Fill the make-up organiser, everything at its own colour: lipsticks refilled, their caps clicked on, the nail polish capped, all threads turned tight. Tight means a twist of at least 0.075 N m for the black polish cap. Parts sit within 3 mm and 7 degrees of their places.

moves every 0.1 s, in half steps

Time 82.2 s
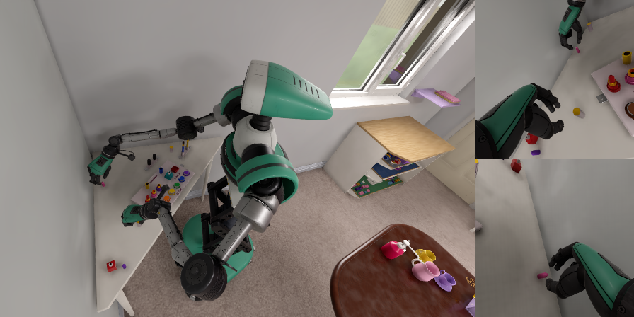C545 R379742413479598500465493407024t515527624i524567626m506566625r490540566l479539560e473672455 L439732358496600500598504479024t515472625i524433626m506434625r490460566l479461560e510652287

L496500442500536498500e525458468
L497500444502536500500e520458474
L497500444502538500500
L499502447502536498500
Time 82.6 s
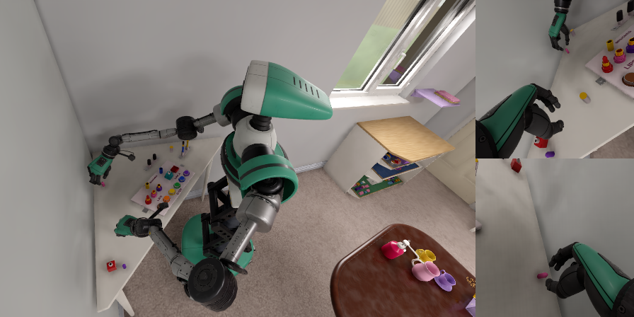C545 R379742413479598500465493407024t515527624i524567626m506566625r490540566l479539560e473673455 L439732346496600501588504453024t515473625i524433626m506434625r490460566l479461560e514643282

L499504449502536498500
L499504455502530500500
L496502460500524502500
L497506467500520502500
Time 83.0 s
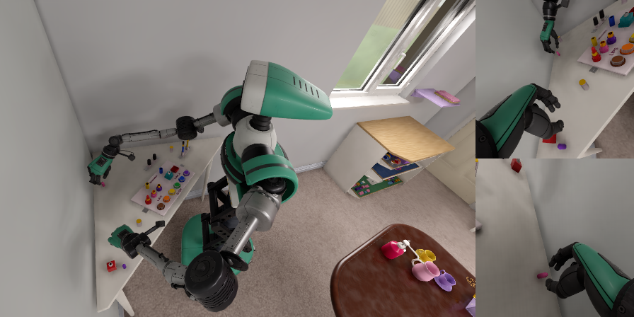C545 R379742413479598500465493407024t515527624i524567626m506566625r490540566l479539560e473673455 L438733336496600503577505436024t515473625i524433626m506434625r490460566l479461560e512633282

L499508467500522500500
L503514458502530498500
L501518449502536500500
L499526449502536502500
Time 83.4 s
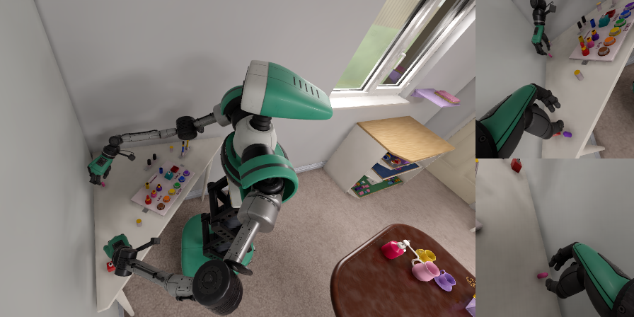C545 R379742413479598500465493407024t515527624i524567626m506566625r490540566l479539560e473673455 L438736326497600504563505422024t515473625i524433626m506434625r490460566l479461560e517642280

L499532457502532502500
L500536471502522502500
L499534485
L501520496500504500500
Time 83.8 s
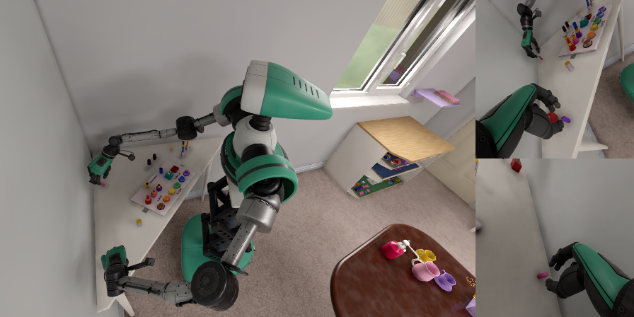C545 R379742413479598500465493407024t515527624i524567626m506566625r490540566l479539560e473673455 L438743320497600505549506413024t515473625i524433626m506434625r490460566l479461560e516650283

L500506500
hold
hold
R500510500
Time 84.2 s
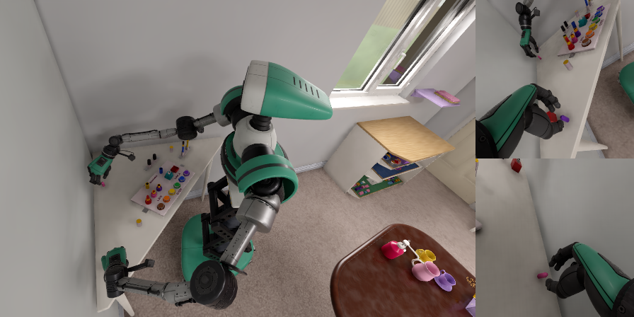C545 R379742413479598500465493407024t515527624i524567626m506566625r490540566l479539560e473673455 L438744320497600505549506413024t515473625i524433626m506434625r490460566l479461560e516650283

R500520500
R500524500
R500524500t500502500i500496500m500497500
R502518500t500504500i500494500m500495500
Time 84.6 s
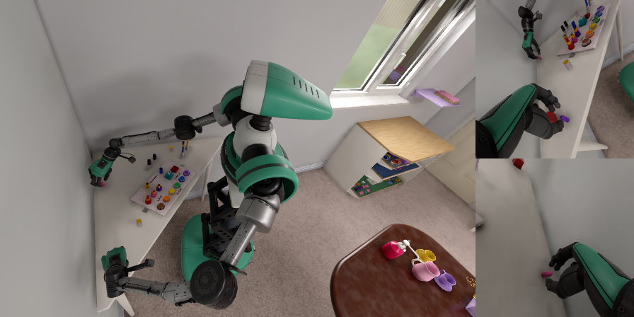C545 R379747413479598500465493407023t515528624i524566626m506566625r490540566l479539560e471670451 L438744320497600505549506413024t515472625i524433626m506434625r490460566l479461560e516650283

R502512500i500494500m500495500
Rt500504501i500494500m500495500
Rt500503501i500494500m500495500
Rt500504500i500494500m500495500
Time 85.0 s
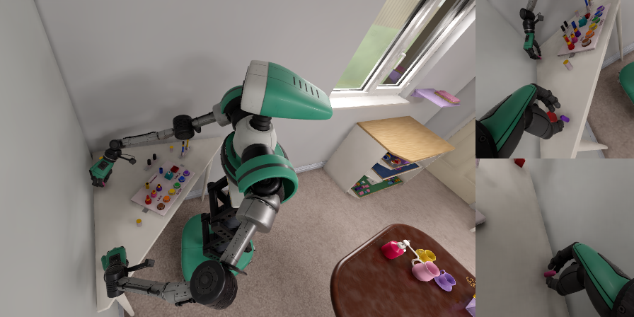C545 R379748413479598500465493407012t515532625i524558626m506560626r490540566l479539560e470669450 L438744320497600505549506413024t515473625i524433626m506434625r490460566l479461560e516650283

Rt500506500i500493500m500494500
Rt500507499i500494499m500494499
R500496500t500501499i499498499m500494499
R504482499500498500500t500506498i499496499m500498499r500500499
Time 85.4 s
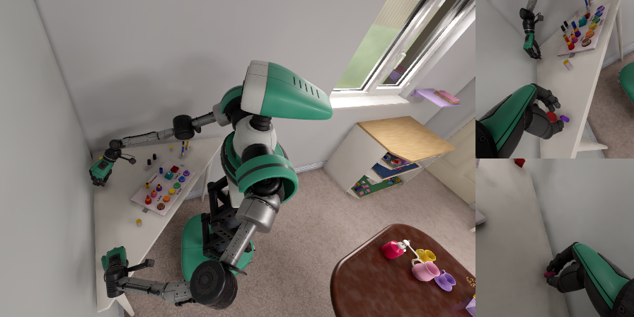C545 R379748413479598500465493407005t515534625i525553626m506555626r490540566l479539560e470669450 L438744320497600505549506413024t515473625i524433626m506434625r490460566l479461560e516650283

R515466499500494500500t501508498i499496499r500500497l500500498
R542458497500484500500t501508498i499496499
R569456494500474498500m500498498r500500497l500500497
R588464492501466496500r500500497
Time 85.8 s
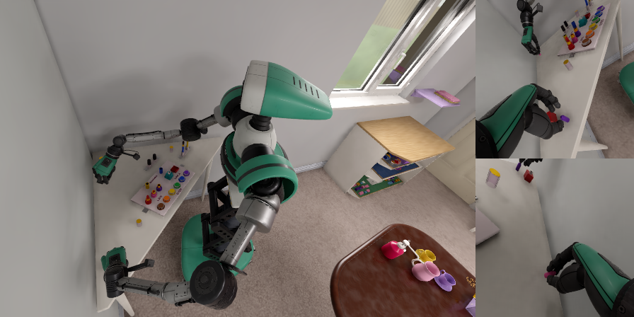C545 R387740412479598499475493403004t515535625i524554626m507555626r490540563l479539557e479679460 L438744320497600505549506413024t515473625i524433626m506434625r490460566l479461560e516650283

R594472491499462496500l501501498
R596482492498462498500r500501498l500501498
R596486492498462498500
R598488490498460498500
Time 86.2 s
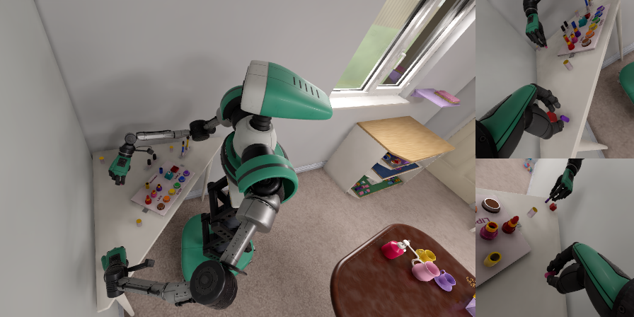C545 R407735410480598494501494400005t515535625i524554626m507555625r490541561l478540555e489686470 L438744320497600505549506413024t515473625i524433626m506434625r490460566l479461560e516650283

R598486490498460498500
R596486492500462500500
R594488491500462500500
R594490491498462500500
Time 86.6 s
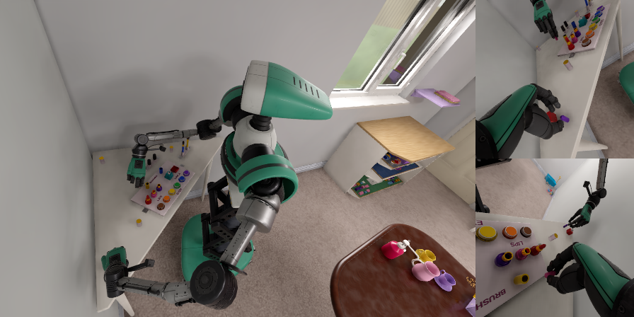C545 R428732408482598489529494404005t515535625i524554626m507555625r490541560l478540555e497688478 L438744320497600505549506413024t515472625i524433626m506434625r490460566l479461560e516650283

R590492490498464500500
R569502494498472500500
R542512497498482500500
R519514498498490500500
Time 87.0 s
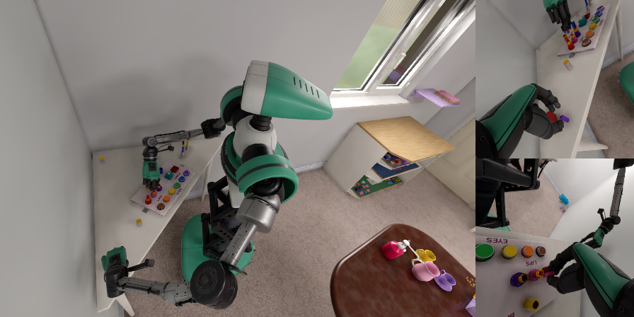C545 R442733407484598485548494412005t515535625i524554626m507555625r490541560l478540555e503689482 L438744320497600505549506413024t515472625i524433626m506434625r490460566l479461560e516650283

hold
R500504500
hold
hold
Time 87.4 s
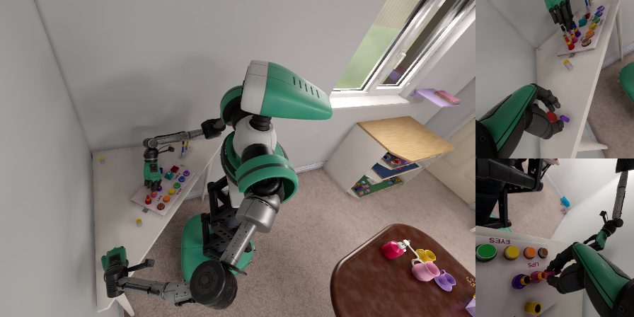C545 R443734406485597484549494413005t515535625i524554626m507555625r490541560l478540555e503689482 L438744320497600505549506413024t515472625i524433626m506434625r490460566l479461560e516650283

hold
hold
R498498500503500495500
R498500500507500487500
R498502500508500483500
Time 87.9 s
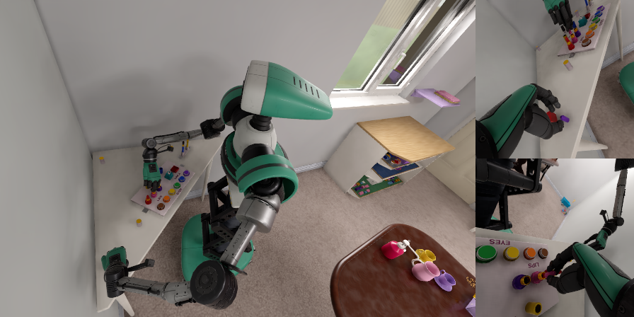C545 R443734406489598486549493413005t515535625i524554626m507555625r490541560l478540555e501689480 L438744320497600505549506413024t515473625i524433626m506434625r490460566l479461560e516650283

R500508500
R500510500
R502512500
R502510500
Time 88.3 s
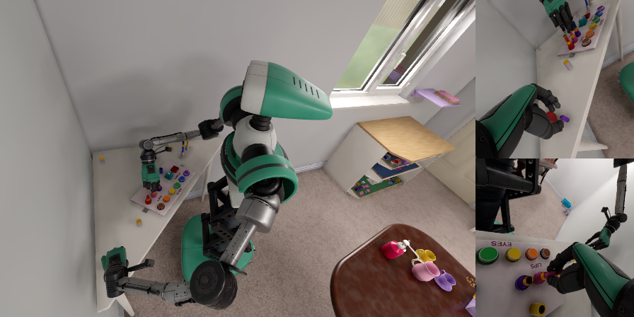C545 R443736406493599488549493413005t515535625i524554626m507555625r490541560l478540555e499689479 L438744320497600505549506413024t515473625i524433626m506434625r490460566l479461560e516650283

R500512500
R500512500m499498500r500500499
R500508500t500503499i500498499m500499500
R500504500t500499500i500501500m501500500r500500501
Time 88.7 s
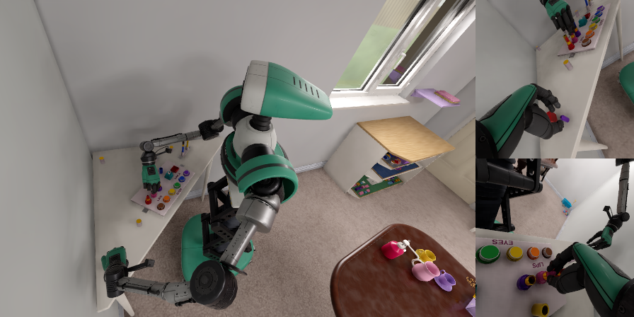C545 R443739406493599488549493413005t515535625i524554626m506556626r490541560l478540555e500689478 L438744320497600505549506413024t515472625i524433626m506434625r490460566l479461560e516650283

R500502500m501501499r500500501
Rt500498500i499502500m500502499
Rt500498500i500502500m500503500
Rt500496500i500504500m500505500
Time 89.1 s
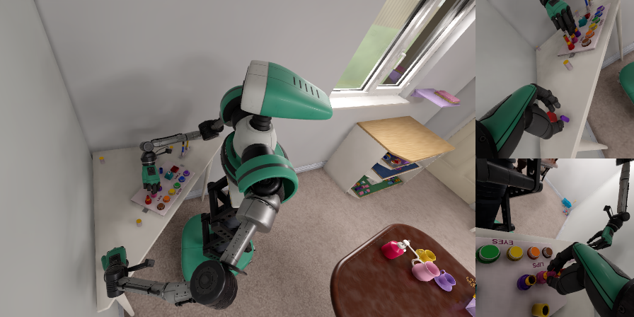C545 R443739406493599488549493413009t515533625i524556626m507558625r490541561l478540555e500689478 L438744320497600505549506413024t515473625i524433626m506434625r490460566l479461560e516650283

Rt500493499i500511499m500508500r500500502l500500502
Rt500496499r500499503
Rt500498500i500507500l500500503
R500498500i500502500r500500502
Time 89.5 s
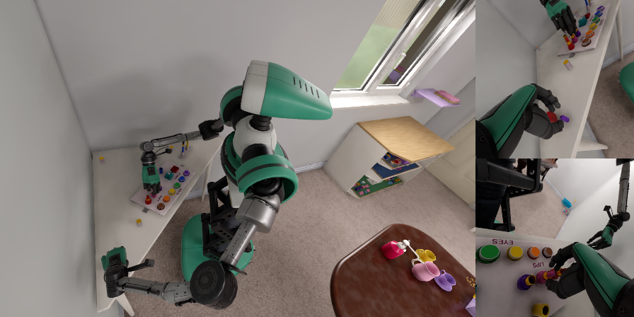C545 R443739406493599488549493413023t515527624i524566625m507565625r490540563l478540557e500689478 L438744320497600505549506413024t515472625i524433626m506434625r490460566l479461560e516650283

R500484500t500495500i500506500m499506500r500500502 L500508500
R500466502t500494500l500500501 L500520500
R500462518500510498500r500500502 L500526500
R502470537501522496500m500502500l501499502 L500524500t500497500i500504500m500502501
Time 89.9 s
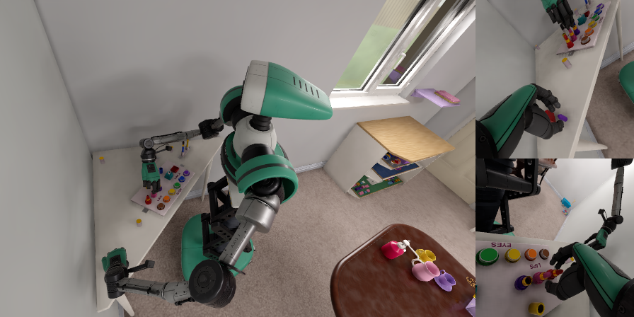C545 R443734408493599488546493412033t515523624i524571625m506571625r490540565l478540558e500689480 L438747320497600505548506413024t515472625i524433626m506434625r490460566l479461560e515653285

R503480554499530496500 L500518500t500494500i500507500m500504501
R504488560499534496500 L502512502m500505500
R503492562499536496500 Lt500494500i500507500m500506500
R503494562501538494500 Lt500495500i500507500m500506500
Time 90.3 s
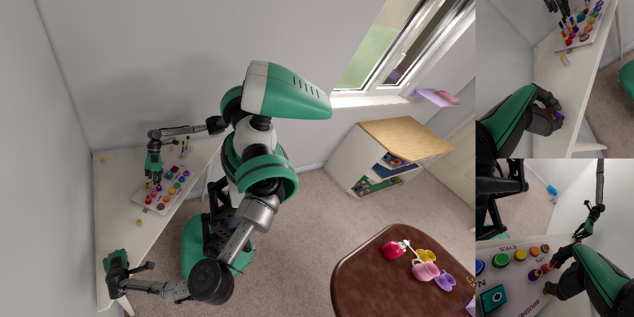C545 R444730420494599489524491403035t515522624i524572625m506571625r490540566l479539560e509687490 L438750320497600505548506413012t515467625i524440626m506439626r490460566l479461560e514655286

R503496564501538494500 Lt500495500i500507500m500506500
R503498564501536496500 Lt500495499i499507499m500506499
R503498564501536496500 L500500500t500498499i499503499m500502499
R503500562501536496500 L500498500t501493497i499503498m500503498r500500499l500500499
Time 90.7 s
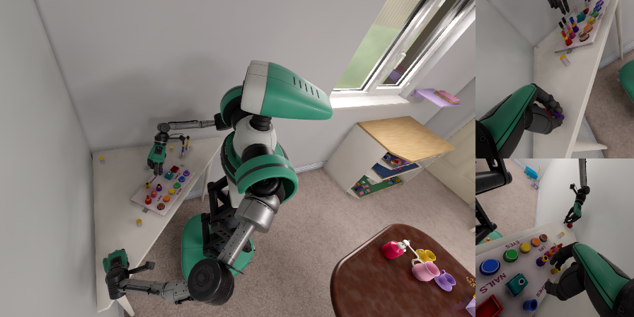C545 R445730433495599491496491400035t515522624i524572625m506571625r490540566l479539560e519684499 L438750320497600505549506413005t515465625i524446626m506444626r490460566l479461560e514655286

R503500562501536496500 L500484502i499502499r500500497l500500497
R503500562501536496500 L501464504500498500500t501493498m500502499
R503500564501538496500 L502440519500494500500r500500497e515456477
R503500564500538498500e551490509 L504424540500488500500i499504499r500500497l500499498e514444474
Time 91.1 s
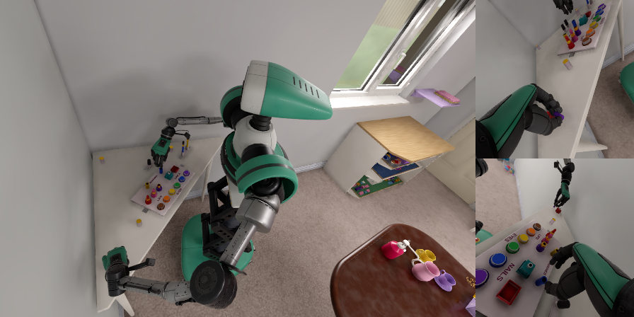C545 R445730447496600492469491405035t515522624i524572625m506571625r490540566l479539560e530681504 L438743321497600505550506414004t515464624i524445626m506443626r490460563l479461557e516650283

R503500564500536498500e548494504 L507424563498480500500
R504500560501536496500 L510436580498476500500
R501500551503530496500 L508456577500476500500r499499499l500499499
R502500539502522498500 L505474564502480498500e470450508
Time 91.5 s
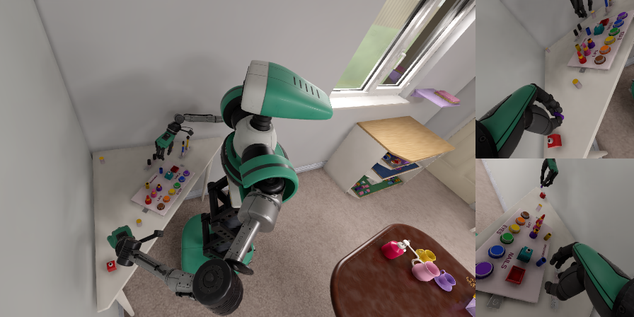C545 R446730459496600494446493416035t515522624i524572625m506571625r490540566l479539560e539680504 L439730336495600504563506422004t515464624i524446626m506443626r490459560l478460555e516638280

R501502533502520498500 L504486556500482498500e460448516
R499500533500520498500 L505488552500482498500e466460515
R501500533500518498500 L508492557500482498500e483502511
R503502533500518500500 L510496561500482498500e502538502
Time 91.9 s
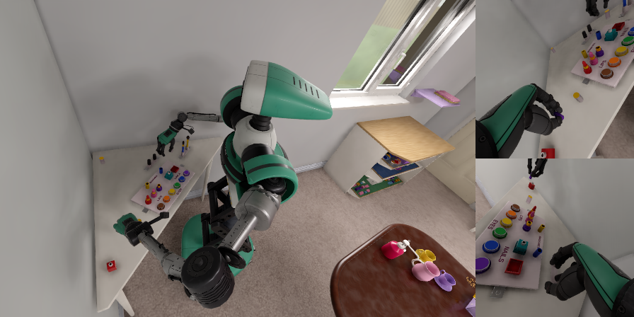C545 R446730466496600494436493424035t515522624i524572625m506571625r490540566l479539560e543679504 L440727346496600504571506430004t515464624i524446626m506443626r490459560l478459555e510632283

R501500533502520500500 L506496559500480500500
R502504537502524498500 L507502565500478502500
R502504547502528498500 L507498585500472502500
R502510560500534498500 L509500602500468500500
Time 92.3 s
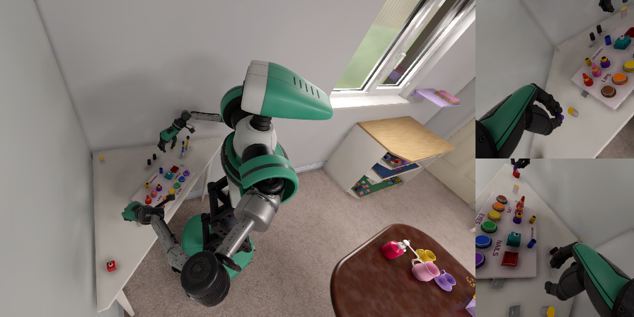C545 R446731475496600496423495437035t515522624i524572625m506571625r490540566l479539560e548679503 L443727363496600503582505443004t515464624i524446626m506443626r490459560l478459555e509644285

R503514564500536498500 L509498610500466502500
R503518562500536498500 L511498613500464502500e453562570
R502524558502536498500 L511498611502464502500e448556581
R502530549502530498500 L512502609502466502500e450554594
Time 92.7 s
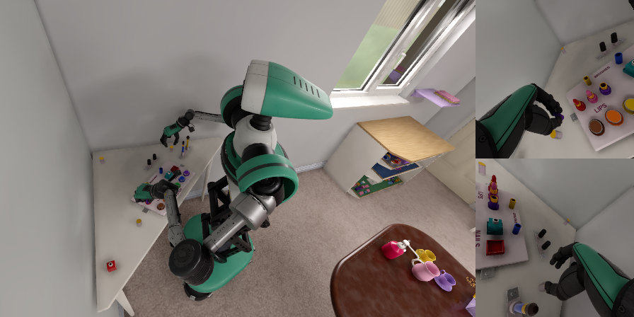C545 R447734488497600497409496460035t515522624i524572625m506571625r490540566l479539560e553680499 L444727386495600502594506465004t515464624i524446626m506443626r490459560l478459555e499656299

R502534531502518498500 L512508609500466500500e455556605
R499528514502508500500 L512510609500466500500e463552615
R499516504 L513518605500468502500e475548619
L510526588500472502500e487540608
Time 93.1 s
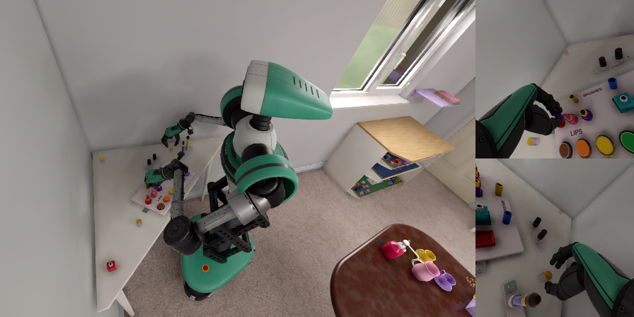C545 R447740493497600498405497468035t515522624i524572625m506571625r490540566l479539560e553682497 L447729409494600501599506489004t515464624i524446626m506443626r490459560l478459555e491668323

R502500500500500500500 L508532557500482500500
L504532528500492500500
R500498498 L502522509
hold
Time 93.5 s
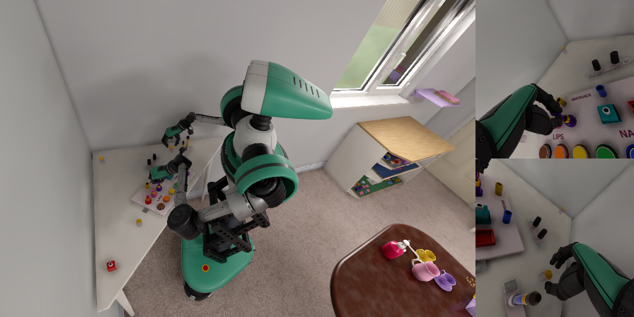C545 R447740493497600498405497468035t515522624i524572625m506571625r490540566l479539560e553682497 L448735417493600500600507498004t515464624i524446626m506443626r490459560l478459555e492672334

L500502500500500500500
L500500500
hold
R500500500
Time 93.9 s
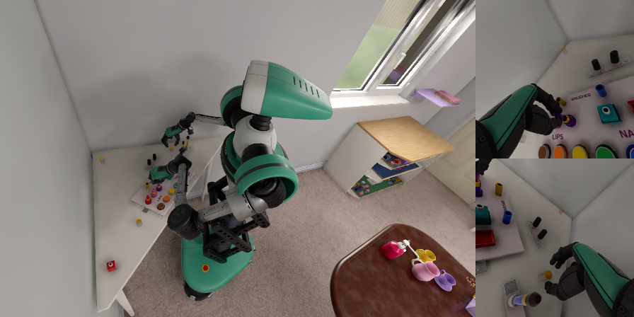C545 R447740493497600498405497468035t515522624i524572625m506571625r490540566l479539560e553682497 L448736417493600500600507498004t515464624i524446626m506443626r490459560l478459555e492672334

hold
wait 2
L502500500501500504500
L504500501504500509500
L504504501504500509500t500495499i500503499
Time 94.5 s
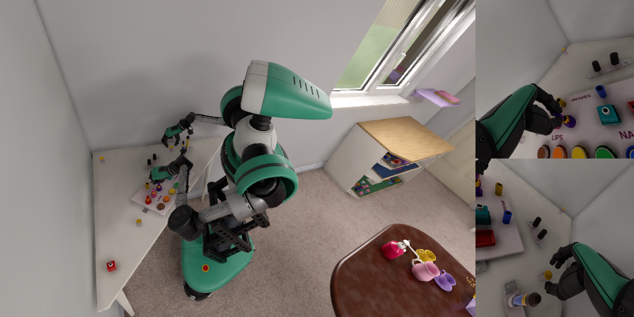C545 R447740493497600498405497468035t515522624i524572625m506571625r490540566l479539560e553682497 L448736417490599502599510498004t515464624i524446626m506443626r490459560l478459555e492673333

L502508500
L500512500
L500512500
L500512500
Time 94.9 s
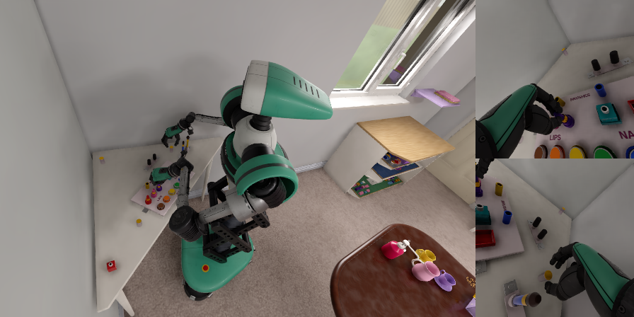C545 R447740493497600498405497468035t515522624i524572625m506571625r490540566l479539560e553682497 L448738417489599502599511498004t515464625i525446626m506443626r490459560l478459555e493674333

L500510500
L500510500i499502499
L500508500t500498500i500501500m500501500
L500506500t500501500i500499500m500499500
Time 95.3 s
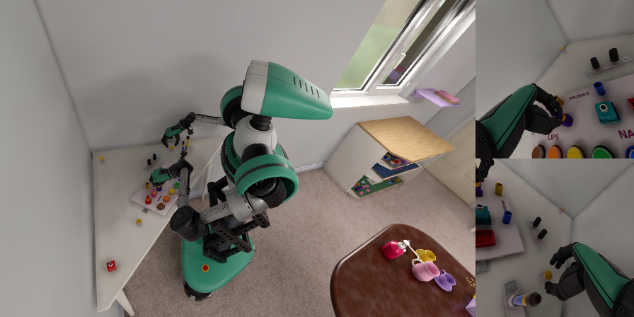C545 R447740493497600498405497468035t515522624i524572625m506571625r490540566l479539560e553682497 L448740418489599503599511498005t514465625i525446626m507443626r490459560l478459555e494675334

Lt500501500i500499500
Lt500502500i500498500m500498500
Lt500503500i500497500m500497500
Lt500505500i500495500m500495500
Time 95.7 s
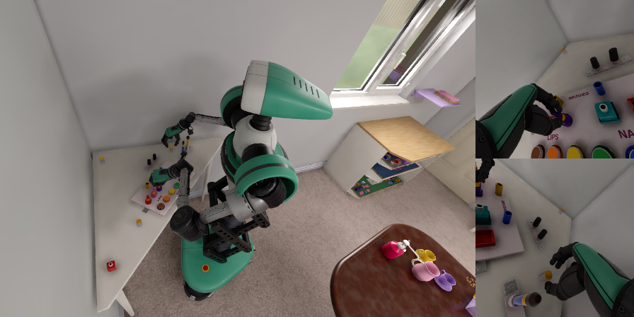C545 R447740493497600498405497468035t515522624i524572625m506571625r490540566l479539560e553682497 L448740418489599503599511498009t514466625i525444626m507441626r490459560l478459555e494675334

Lt500507500i499490500m500493500r500500502l500501502
Lt501504500m500495500r500500503l501502503
Lr500499503
Li500498499r500500502l501501503
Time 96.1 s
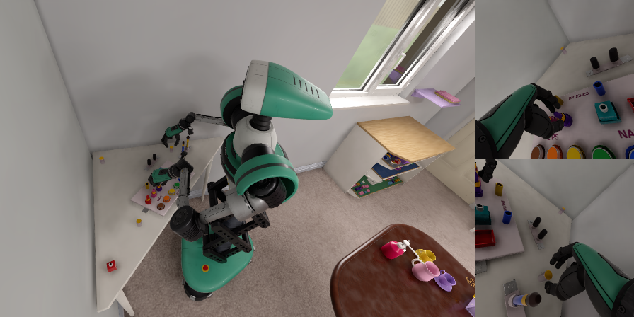C545 R447740493497600498405497468035t515522624i524572625m506571625r490540566l479539560e553682497 L448740418489599503599511498022t515472625i524434626m507435626r490459563l479461558e494675334

R500504500 L500490500t500503499i500497499m500497499r500500502
R500514500 L500474500t500506500i500494500m500494500
R500520500 L497462483500496500500i500494500m500494500r500500502e490482481
R500520500 L491462453498490498500t500504500r500501501
